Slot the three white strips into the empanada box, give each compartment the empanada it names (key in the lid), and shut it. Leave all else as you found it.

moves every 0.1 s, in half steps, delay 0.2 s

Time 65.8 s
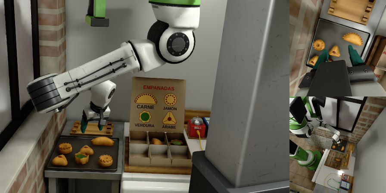C519 R451647558474590535582502557067e438575462

R414522482502448498500e515526497
R433540486502460500500e516530503
R463544492502476500500e513526505
R486534497
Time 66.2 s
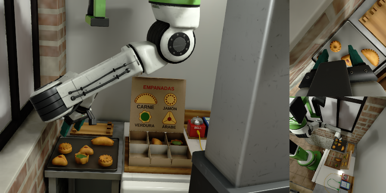C519 R430650553463590523552500585067e441580459

R498518500
R502506500500500502500
R502500500
hold
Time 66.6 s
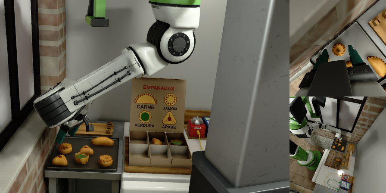C519 R427656553461590520546500589067e443584460

R500502500
R500516500
R500532500
R502542500
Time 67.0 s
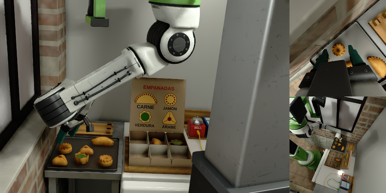C519 R427657553461590520546500589067e443584460

R500544500
R500538500
R500528498
R500514498
